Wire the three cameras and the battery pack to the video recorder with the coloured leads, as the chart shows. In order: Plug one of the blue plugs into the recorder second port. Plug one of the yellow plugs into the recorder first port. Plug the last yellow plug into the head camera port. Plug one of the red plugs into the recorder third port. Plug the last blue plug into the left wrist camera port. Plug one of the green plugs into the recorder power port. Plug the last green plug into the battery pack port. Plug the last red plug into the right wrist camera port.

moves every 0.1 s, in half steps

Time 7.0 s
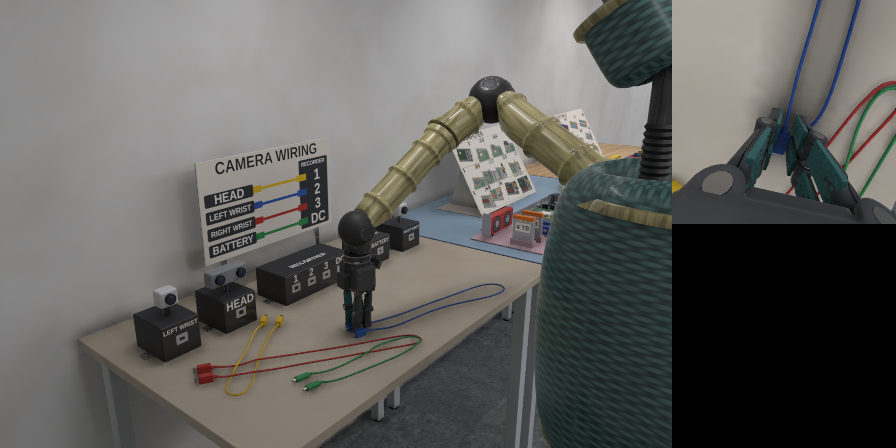C517 R510656568500600499552500414017e597534616

R494422527500528500500e538462499
R488420547500550500500e543464502
R483436566499564502500e539468501
R483460572499572502500e528474498
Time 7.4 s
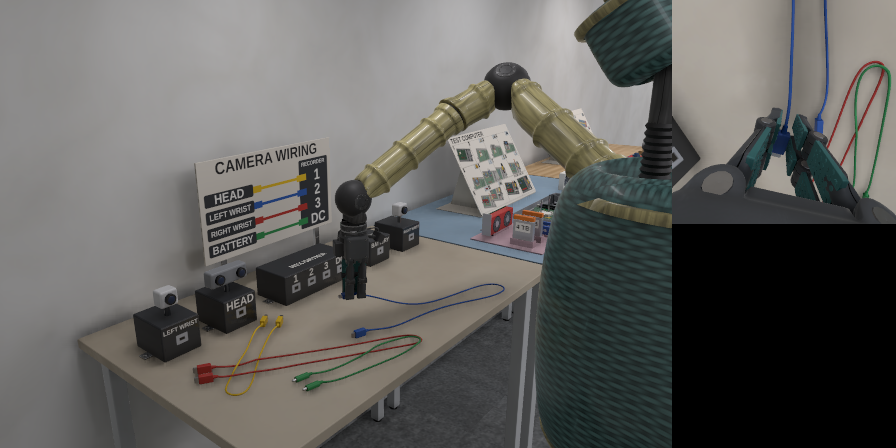C517 R507642579498600499515500401017e605526616

R482482576499576502500e516482496
R482498576501576502500e506488493
R481512578502576501500e496492493
R479520579502574501500e487498494
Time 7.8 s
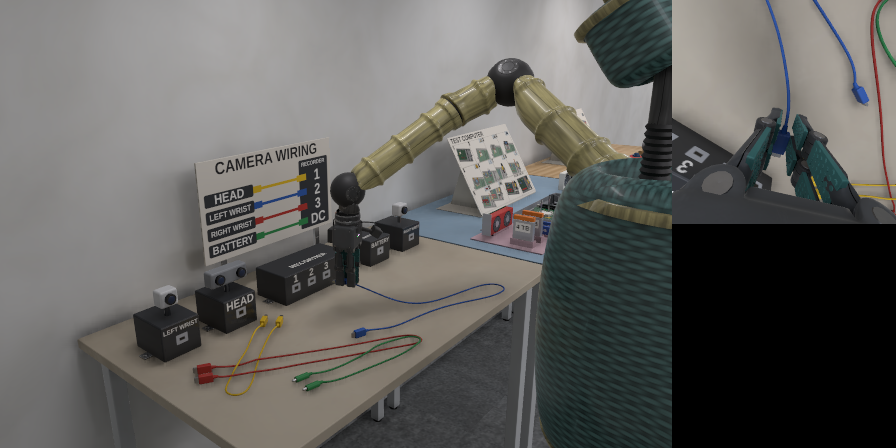C517 R504642596497600500459499409017e607524615

R469530578503564503500e476510495
R464538573503550503500e468522497
R466536551502530501500e467524499
R473526529
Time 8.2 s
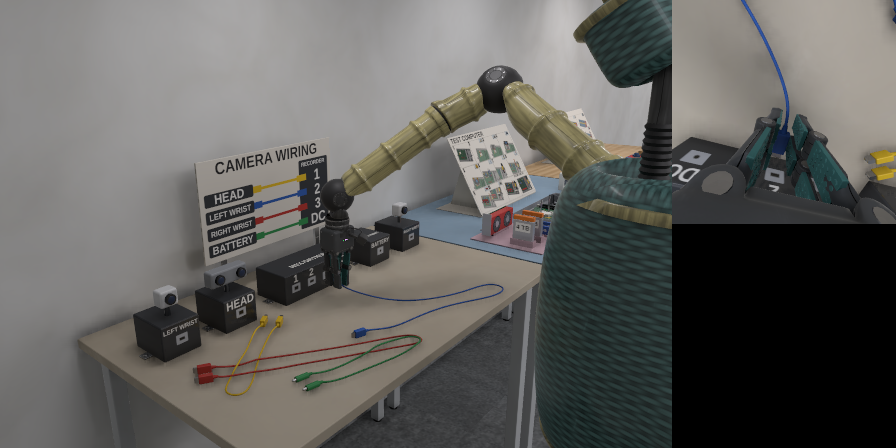C517 R497649609497600502433500426017e601528615

R483516514
R490508507
hold
R498502501
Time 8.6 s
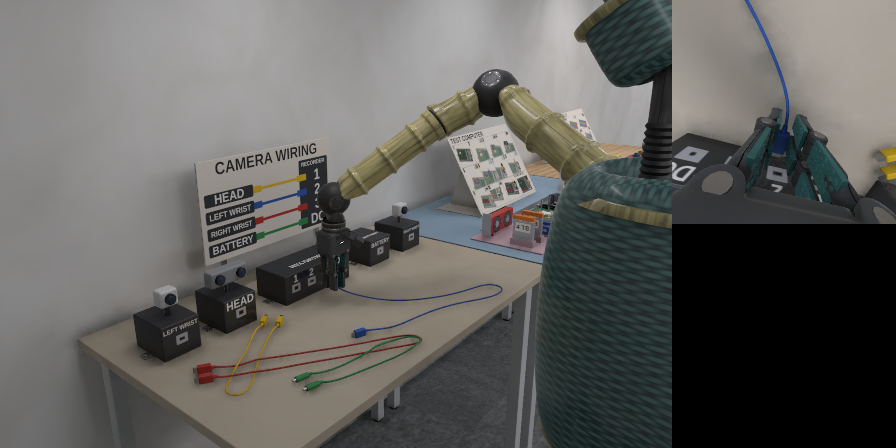C517 R495651611497600503433500426017e599530615

hold
hold
hold
R483500501502500501500
R467500505501500502500
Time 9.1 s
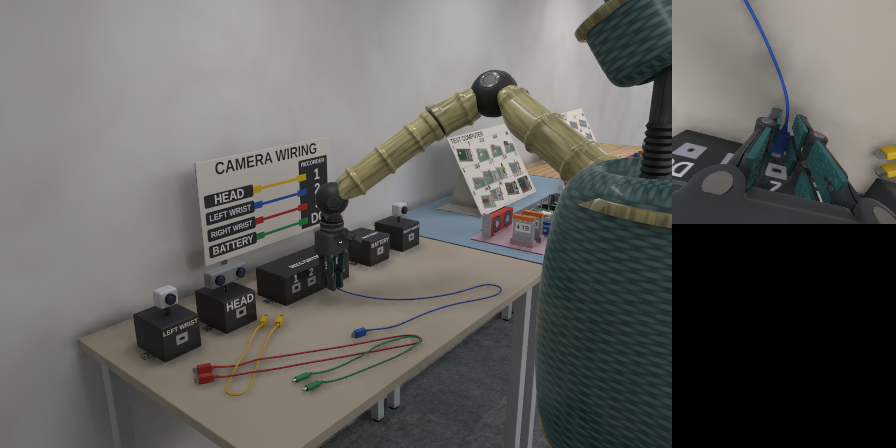C517 R493651611496600503433500426017e597530614

R467502507
R476500512
R485500510e491512502
R487500509e495510503
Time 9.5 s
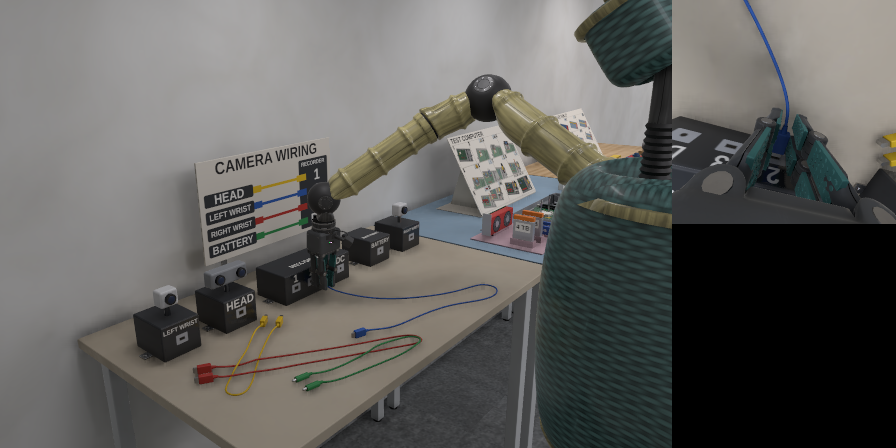C517 R488651614496600503433500426017e594533614

R487500509502500501500e494508500
R486498511
R486498511
R486498513
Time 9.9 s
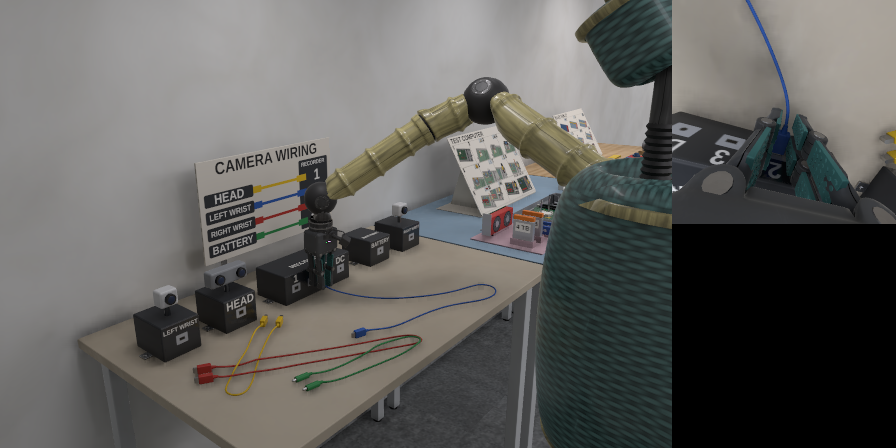C517 R486651615497600503433500426017e592535614

R486500511
hold
hold
R498498501
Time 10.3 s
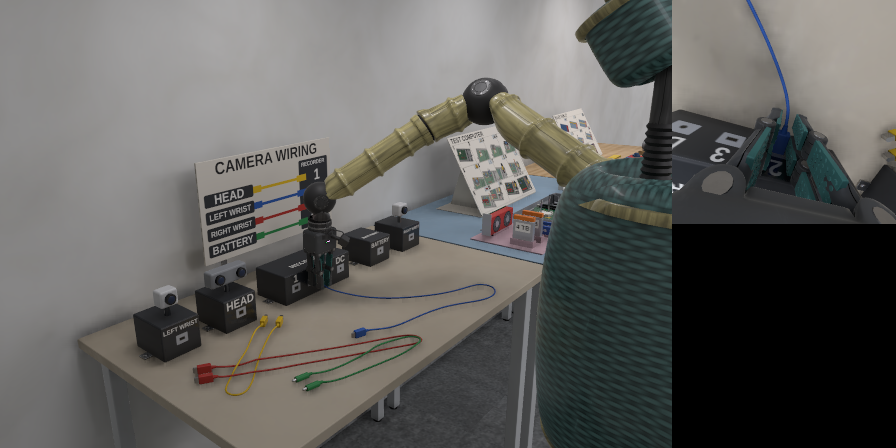C517 R486651616497600504433500426017e592535614

R501500498
R503498497
hold
hold
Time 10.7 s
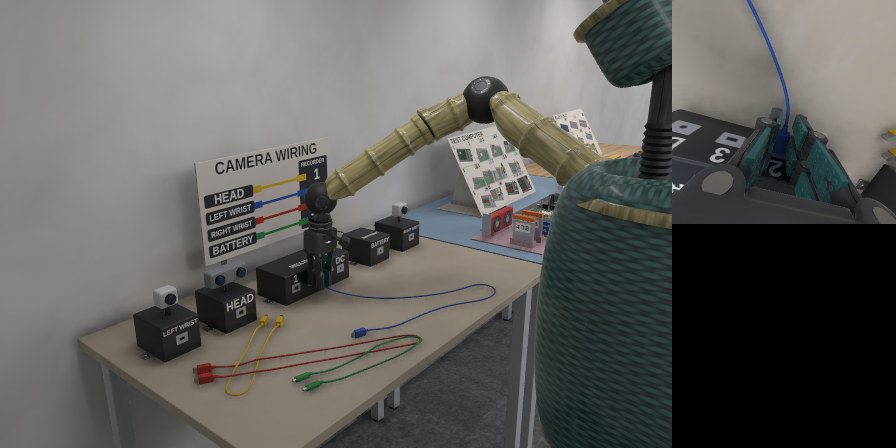C517 R486651616496600504433500426017e593534614

R501498496500500500514
hold
hold
hold
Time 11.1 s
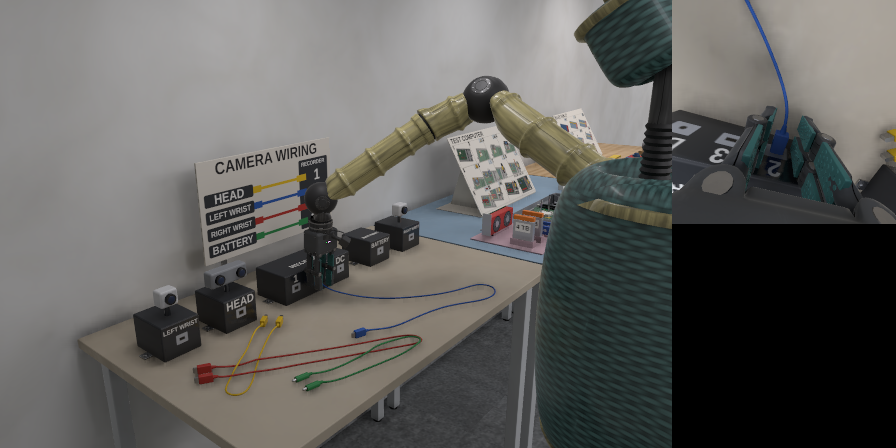C517 R486651615496600504433500426031e593534613

R502492499
R505480497
R503466482498506499500
R496458457498518499500e497470480
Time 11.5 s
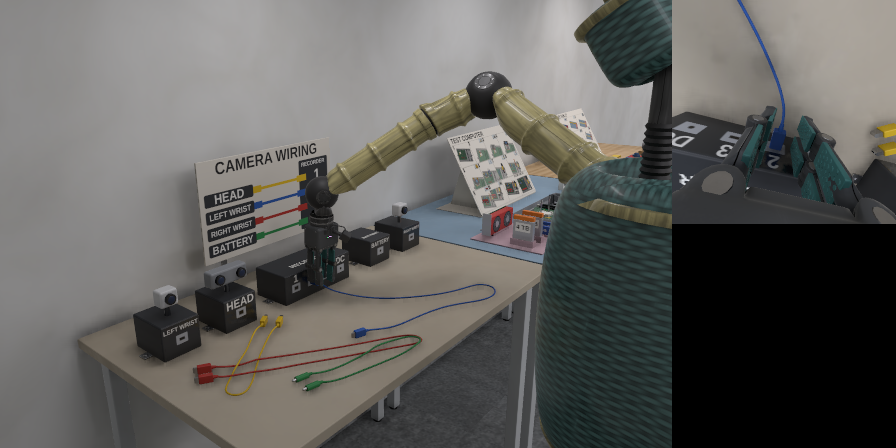C517 R487647614496600504432500427031e594531613

R477464429499538498500e470466460
R450480406497558497500e434468435
R430494390495570496505e409478419
R422500388497574497500e407486412
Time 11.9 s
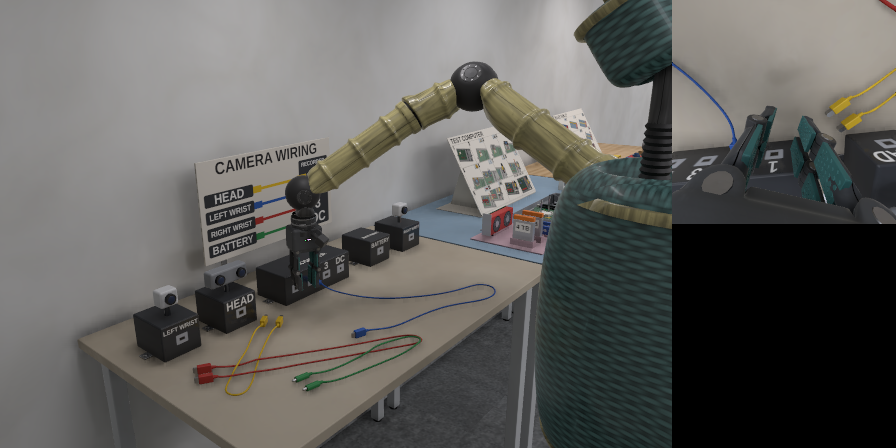C517 R475642592499600503406500465036e582525600

R426506391497574497500e411496413
R430514396496570499500e418504418
R445528419496554501500
R469538456498530501500
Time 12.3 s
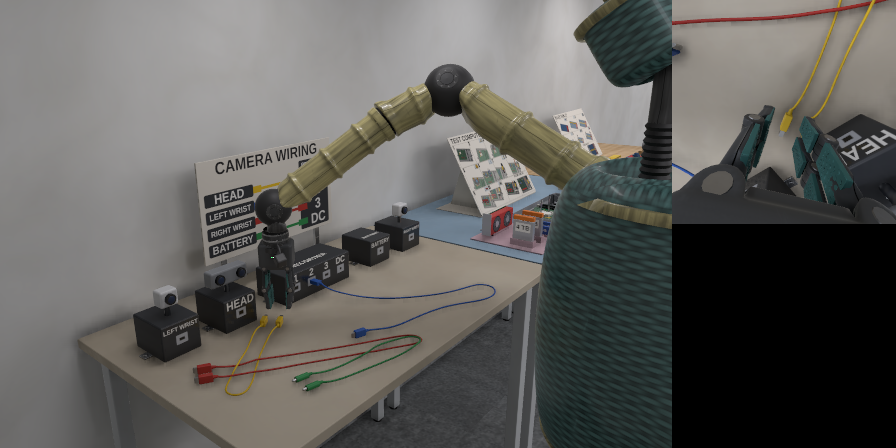C517 R461647573501600501400501509036e564525583

R490534485498512501500
R499518498499504502500
R500506500
hold
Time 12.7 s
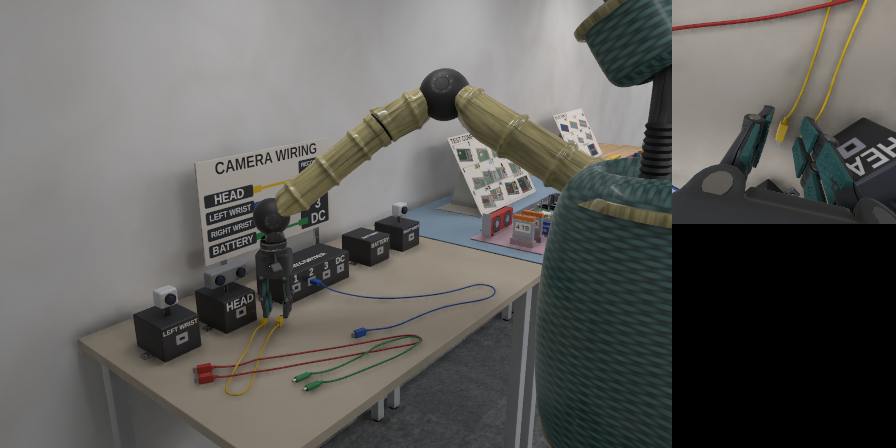C517 R461650572500600500401500513036e561527581

hold
hold
hold
hold
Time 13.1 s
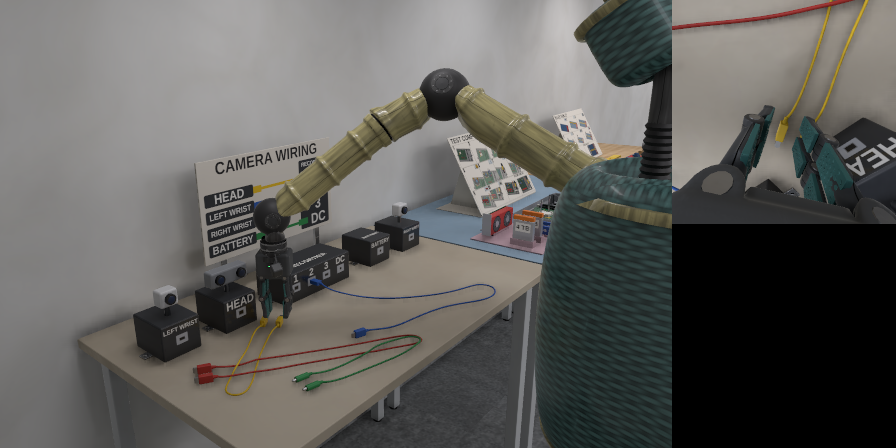C517 R461650572500600500401500512036e561527581

R504508501500500513486
R510518503502502528500
R516520503504502535500e530462503
R515518500504502535500
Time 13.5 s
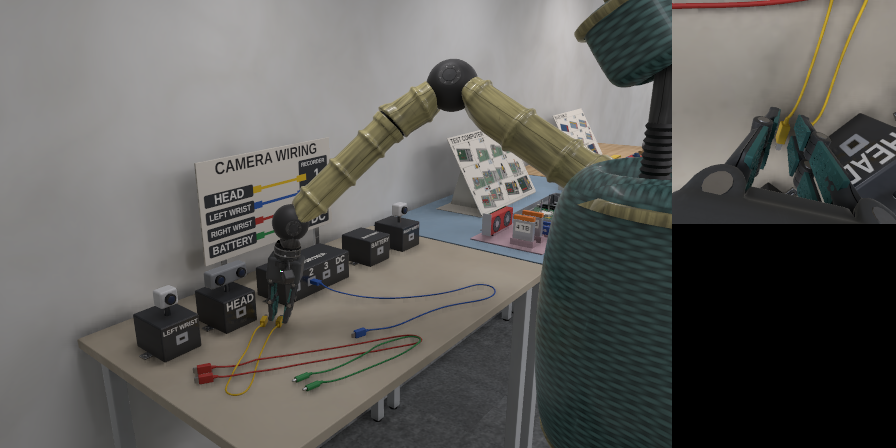C517 R463654573481598503403480513022e565522582

R511518499504502530500
R507518498503502526500
R504518499503502520500
R502516501502500513500
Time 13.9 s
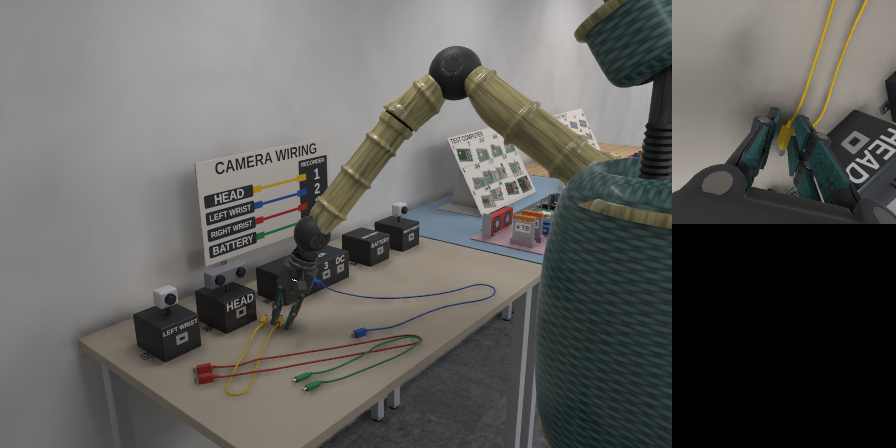C517 R464657573465594505407465513022e565515575

R494512500500500506500
R485510502
R479512502498500491500
R480512503497500482500e495548546
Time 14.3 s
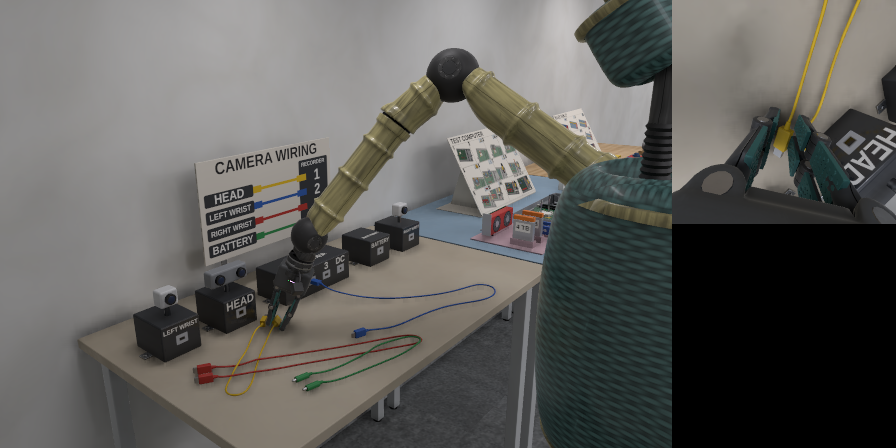C517 R461658573463593506408463513023e564516574

R485510502496500478500e496554551
R487506502495500476496
R487502500495500474500
R490500499496500470497
